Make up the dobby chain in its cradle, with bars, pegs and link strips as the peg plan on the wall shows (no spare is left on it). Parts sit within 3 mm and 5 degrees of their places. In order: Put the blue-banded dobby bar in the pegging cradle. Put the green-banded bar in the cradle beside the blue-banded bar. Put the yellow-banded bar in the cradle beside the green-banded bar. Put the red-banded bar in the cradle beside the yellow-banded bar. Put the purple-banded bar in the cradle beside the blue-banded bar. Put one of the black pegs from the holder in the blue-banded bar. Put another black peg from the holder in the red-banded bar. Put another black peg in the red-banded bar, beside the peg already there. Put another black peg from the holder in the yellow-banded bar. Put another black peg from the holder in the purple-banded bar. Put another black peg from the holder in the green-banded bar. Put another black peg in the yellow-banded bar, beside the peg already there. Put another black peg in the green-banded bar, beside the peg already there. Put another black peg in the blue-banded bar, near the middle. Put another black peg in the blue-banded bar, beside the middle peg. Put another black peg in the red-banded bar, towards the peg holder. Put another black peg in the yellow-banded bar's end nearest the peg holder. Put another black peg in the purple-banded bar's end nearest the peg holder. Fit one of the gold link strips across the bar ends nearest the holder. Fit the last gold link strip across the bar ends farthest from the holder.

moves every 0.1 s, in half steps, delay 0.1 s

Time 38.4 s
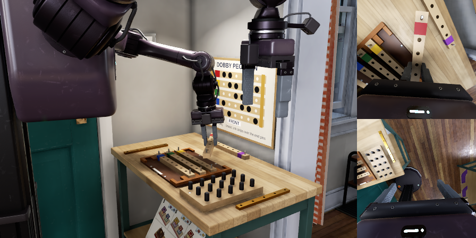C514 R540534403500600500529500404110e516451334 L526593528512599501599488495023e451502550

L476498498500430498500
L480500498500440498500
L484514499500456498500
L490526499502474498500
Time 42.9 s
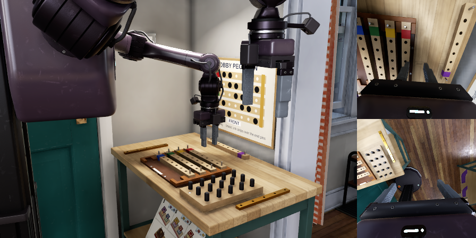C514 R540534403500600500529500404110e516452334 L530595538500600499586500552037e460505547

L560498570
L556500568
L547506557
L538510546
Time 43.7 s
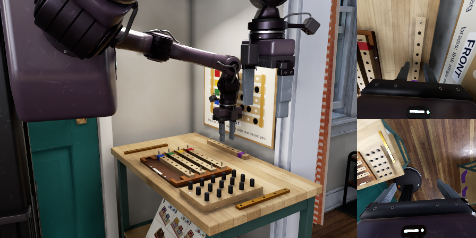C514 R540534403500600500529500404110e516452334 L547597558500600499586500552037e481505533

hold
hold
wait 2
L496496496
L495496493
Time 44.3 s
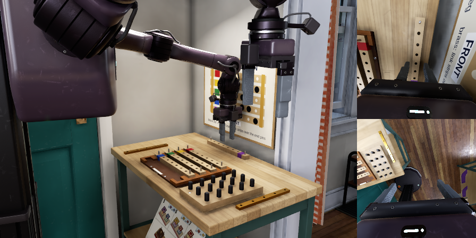C514 R540534403500600500529500404110e516452334 L547597559500600500586500552037e481505533

hold
hold
hold
L496524498
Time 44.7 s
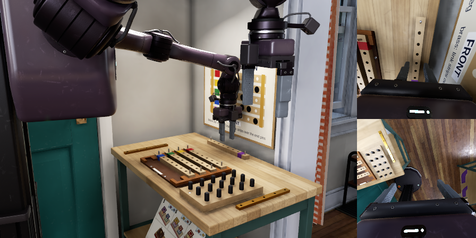C514 R540534403500600500529500404110e516452334 L547597558500600500586500552037e481505533

L496548498502500500500
L496546498
L496530498
L494512497
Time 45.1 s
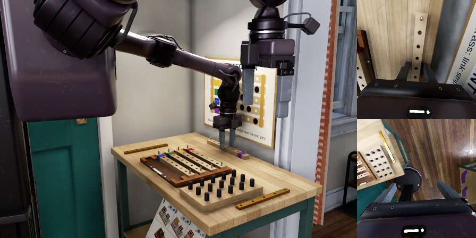C514 R541534403500600500529500404110e516452334 L547607558500600500586500552037e484510528

hold
L494496497
L494498495500500500476
hold
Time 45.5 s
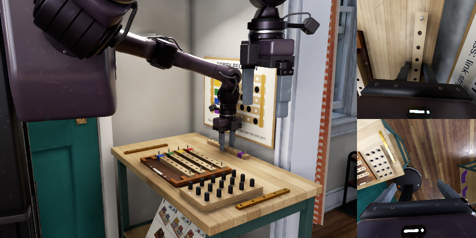C514 R540534403500600500529500404110e516452334 L547607558500600500586500552037e485511528

hold
L494496497
hold
hold
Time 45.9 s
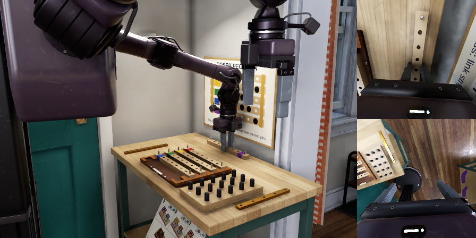C514 R540534403500600500529500404110e516452334 L547608558500600500586500552023e485511528

hold
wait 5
L494472495
L492448495500502500500
L485434491500510500500
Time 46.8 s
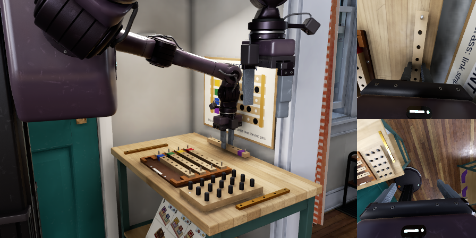C514 R540534403500600500529500404110e516452334 L547602558500600501586500551023e482508532

L479430484498522500500e466458539
L468452475498540502500e471454533
L457482464498556504500e467464527
L448496455500570504500e461478529
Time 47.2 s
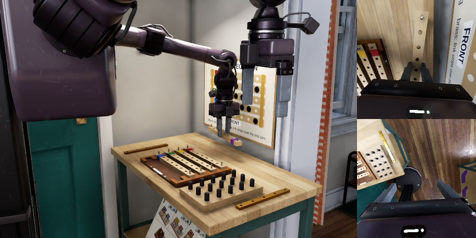C514 R540534403500600500529500404110e516452334 L540592553499600500597501524023e472499541

L440498450500578504500e461480527
L440498450500580504500e466484521
L442496452500580504500
L438500452500582504500
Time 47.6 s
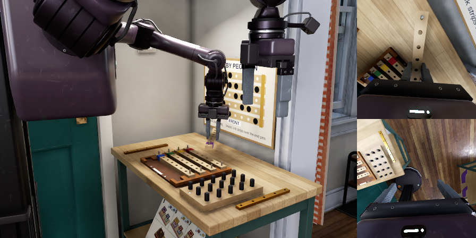C514 R540534403500600500529500404110e516451334 L527592543496600502593504463023e462495547

L442498452500582504500
L442498452502580504500
L442498452504580504500
L442498452504582502500
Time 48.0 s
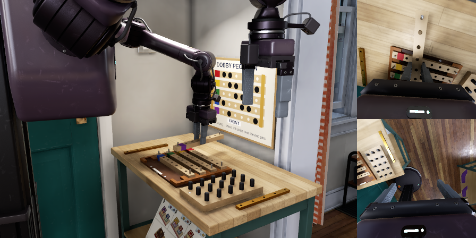C514 R540534403500600500529500404110e516451334 L515592532496600506553507415023e454493550

L442498452502582502500
L442498452502580502500e477492508
L444498453504580500500e477492506
L446498453504582500500e477498506
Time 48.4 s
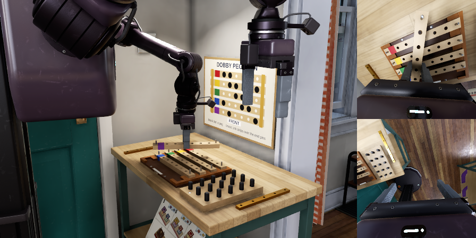C514 R540534403500600500529500404110e516452334 L503592522500599510492510401023e447492552

L444498453504582500500
L444500453504580500500
L446500453502578498500
L452498457502568498500
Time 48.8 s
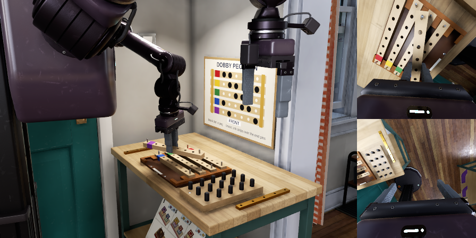C514 R540534403500600500529500404110e516452334 L491592511508599511435513425023e440493553

L461500464502556500500
L474514475500538500500
L485528487500520500500
L492536495500508500500
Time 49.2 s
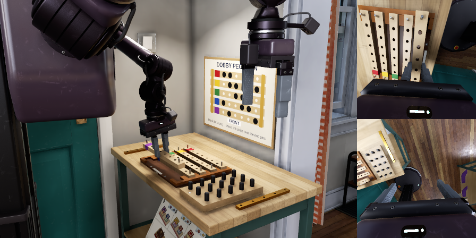C514 R540534403500600500529500404110e516452334 L485596506511599509416514448023e437494554

L498536498
L498520498
L498504498
hold
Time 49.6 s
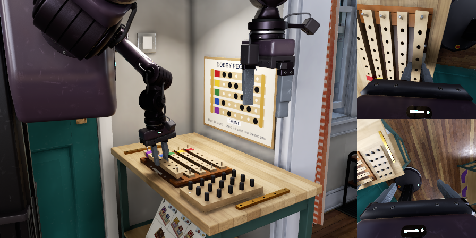C514 R540534403500600500529500404110e516452334 L485601506511599509415514449023e439496553

hold
hold
hold
L500500500
L502500502
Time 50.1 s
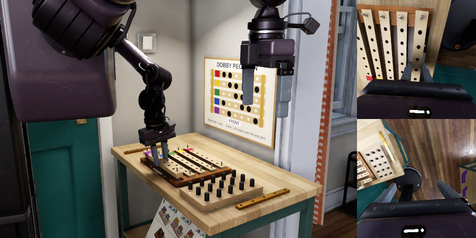C514 R540534403500600500529500404110e516452334 L485601506511599509415514449023e439496553

L502500500
hold
hold
hold
L498504502500500498500
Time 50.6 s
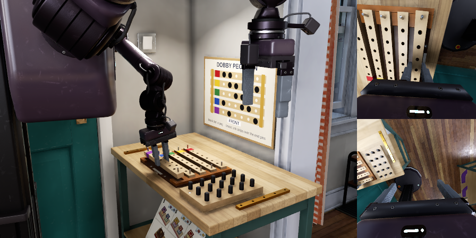C514 R540534403500600500529500404110e516452334 L485601506511599509415514449023e439496553

L498510502
L498510500
L498506498
L500502496
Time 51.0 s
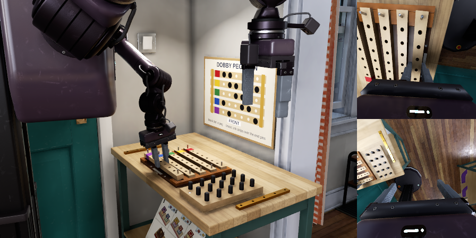C514 R540534403500600500529500404110e516452334 L485603506512599509415514449023e439497553

L501498494
L501500494498500500500
L498502496496500498500
L496500498
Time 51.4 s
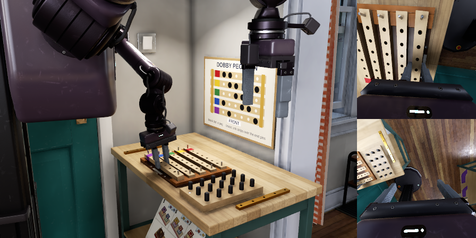C514 R540534403500600500529500404110e516452334 L485604506512599508415514449023e438497553

L492500497
L494502497500500502500
L496506498497500506500
L498510498491500515500
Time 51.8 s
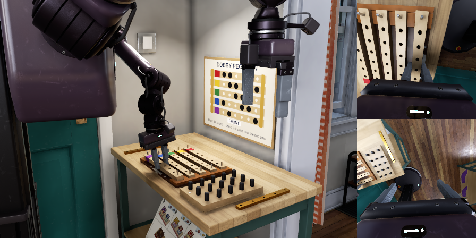C514 R540534403500600500529500404110e516452334 L485604505512599507415514449023e439497553

L498510500486500521500
L498504500491500515500
hold
hold
